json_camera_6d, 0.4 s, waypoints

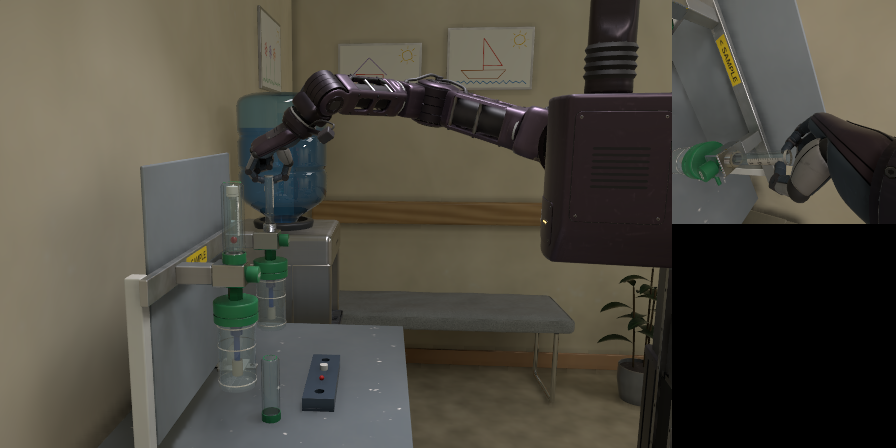R -129 -77 1083, -10 83 54, -98 1 -21, 5, tips 14 26 90, 15 50 92, 6 38 52, -8 35 47, -18 35 43. Base. Camera 519, 0 -99 -16
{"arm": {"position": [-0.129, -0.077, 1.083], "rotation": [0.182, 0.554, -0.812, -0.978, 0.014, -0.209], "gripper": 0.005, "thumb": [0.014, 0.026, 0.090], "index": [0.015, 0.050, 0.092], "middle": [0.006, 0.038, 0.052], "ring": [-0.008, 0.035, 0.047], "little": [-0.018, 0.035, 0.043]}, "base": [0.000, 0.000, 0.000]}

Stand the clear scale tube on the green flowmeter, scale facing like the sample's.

{"arm": {"position": [-0.129, -0.071, 1.084], "rotation": [0.181, 0.555, -0.812, -0.978, 0.014, -0.209], "gripper": 0.000, "thumb": [0.015, 0.033, 0.088], "index": [0.016, 0.043, 0.088], "middle": [0.005, 0.038, 0.052], "ring": [-0.008, 0.035, 0.047], "little": [-0.018, 0.035, 0.043]}, "base": [0.000, 0.000, 0.000]}
